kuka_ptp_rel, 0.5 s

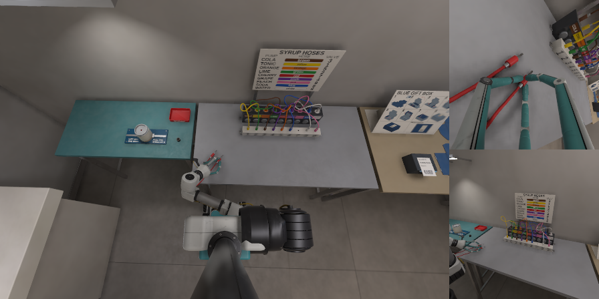R joints 5 -7 -68 80 -49 -102 161, 421 42 14, 62 -49 -61, -30 -87 40, 10, tips 0 -9 199, 9 5 199, -12 10 199. Torso joints 519. Base. Head 0 68. Camera 29 -2 1169, 37 0 -93, 0 -100 0

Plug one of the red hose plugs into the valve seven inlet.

PTP_REL {A1 -1.24, A2 1.12, A3 0.71, A4 8.80, A5 -2.41, A6 -1.26, A7 -11.68}
GRIP(0.0)
SET_thumb({thumb_x 0.0, thumb_y -5.0, thumb_z 2.4})
SET_index({index_x 6.2, index_y 3.7, index_z 3.3})
SET_middle({middle_x -4.8, middle_y 1.9, middle_z 2.0})
